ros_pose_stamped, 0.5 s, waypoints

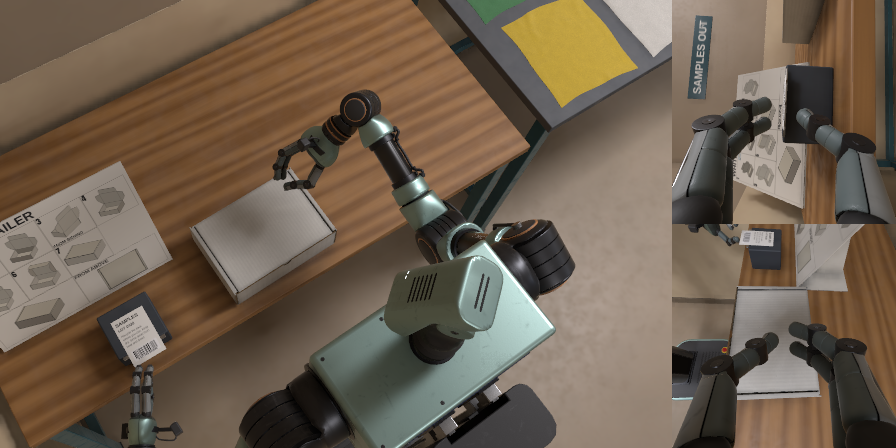R 546 -78 1037, 5 74 -67, 100 1 9, 10, tips 0 -14 146, 12 13 146, -12 13 146. L 389 385 876, 84 -54 0, 0 0 -100, 26, tips 0 22 146, 12 -21 147, -12 -21 147. Base. Camera -25 294 2476, 27 -26 -93, -57 -82 6
right_pose: {position: {x: 0.5457, y: -0.0778, z: 1.0373}, orientation: {x: -0.630, y: -0.660, z: -0.314, w: 0.260}}
right_gripper: {position: 0.0100}
right_thumb: {thumb_x: 0.0000, thumb_y: -0.0142, thumb_z: 0.1455}
right_index: {index_x: 0.0115, index_y: 0.0129, index_z: 0.1462}
right_middle: {middle_x: -0.0115, middle_y: 0.0130, middle_z: 0.1464}
left_pose: {position: {x: 0.3889, y: 0.3847, z: 0.8760}, orientation: {x: -0.338, y: 0.621, z: -0.622, w: 0.337}}
left_gripper: {position: 0.0255}
left_thumb: {thumb_x: 0.0000, thumb_y: 0.0219, thumb_z: 0.1458}
left_index: {index_x: 0.0115, index_y: -0.0207, index_z: 0.1467}
left_middle: {middle_x: -0.0115, middle_y: -0.0208, middle_z: 0.1466}
base: {forward: 0.0000, left: 0.0000, turn_left: 0.000}

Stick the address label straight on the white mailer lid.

right_pose: {position: {x: 0.5459, y: -0.0778, z: 1.0371}, orientation: {x: -0.630, y: -0.660, z: -0.314, w: 0.261}}
right_thumb: {thumb_x: 0.0000, thumb_y: -0.0143, thumb_z: 0.1450}
right_index: {index_x: 0.0115, index_y: 0.0133, index_z: 0.1464}
right_middle: {middle_x: -0.0115, middle_y: 0.0126, middle_z: 0.1465}
left_pose: {position: {x: 0.4227, y: 0.3628, z: 0.8763}, orientation: {x: -0.336, y: 0.625, z: -0.618, w: 0.339}}
left_gripper: {position: 0.0261}
left_thumb: {thumb_x: 0.0000, thumb_y: 0.0222, thumb_z: 0.1459}
left_index: {index_x: 0.0115, index_y: -0.0210, index_z: 0.1468}
left_middle: {middle_x: -0.0115, middle_y: -0.0211, middle_z: 0.1467}
base: {forward: 0.0001, left: 0.0001, turn_left: 0.000}
